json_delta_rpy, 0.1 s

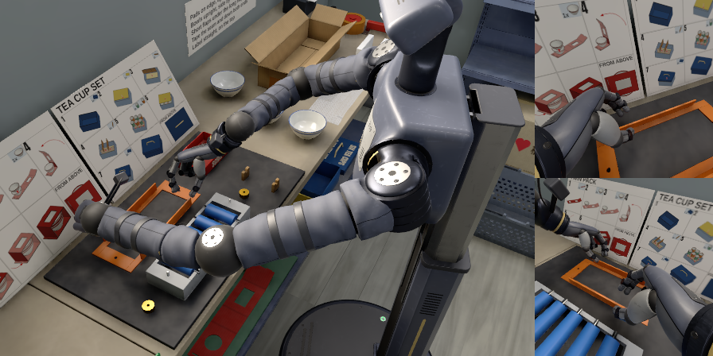R 549 -12 108, 12 46 -88, 98 -17 5, 30, tips 16 24 125, 24 69 125, 7 69 125, -10 40 66, -21 40 59. L 717 90 66, -16 -47 -87, -95 32 0, 30, tips 15 -24 124, 24 -70 125, 6 -69 125, -10 -40 66, -21 -39 60. Base. Camera 206 921 1055, 10 -73 -68, -99 -17 3

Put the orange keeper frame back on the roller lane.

{"right": {"position": {"x": 2.5, "y": -1.8, "z": -9.8}, "rotation": {"roll": 0.7, "pitch": 0.6, "yaw": -2.4}, "little": {"little_x": -0.4, "little_y": -1.1, "little_z": 0.8}}}
